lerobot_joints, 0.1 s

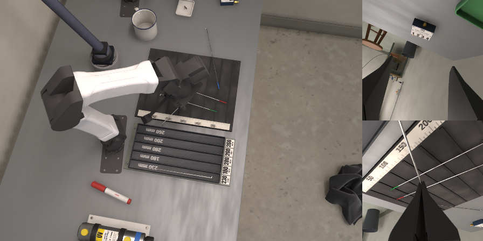R joints 26 -16 127 49 82 -22, 275 -189 74, 24 26 -93, -76 65 -1, 0. L joints -3 -41 139 37 87 9, 301 296 123, 72 -2 -70, -12 98 -15, 75. Camera 303 -595 1032, -2 35 -94, 100 4 -1
{"right_j1.pos": 25.9, "right_j2.pos": -15.7, "right_j3.pos": 127.2, "right_j4.pos": 49.1, "right_j5.pos": 82.3, "right_j6.pos": -22.4, "right_grip.pos": 1, "left_j1.pos": -3.0, "left_j2.pos": -41.3, "left_j3.pos": 138.6, "left_j4.pos": 37.0, "left_j5.pos": 86.8, "left_j6.pos": 8.9, "left_grip.pos": 100}

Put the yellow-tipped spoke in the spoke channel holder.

{"right_j1.pos": 16.2, "right_j2.pos": -18.8, "right_j3.pos": 129.2, "right_j4.pos": 49.5, "right_j5.pos": 83.7, "right_j6.pos": -17.9, "right_grip.pos": 0, "left_j1.pos": -3.0, "left_j2.pos": -41.3, "left_j3.pos": 138.6, "left_j4.pos": 37.0, "left_j5.pos": 86.8, "left_j6.pos": 8.9, "left_grip.pos": 100}
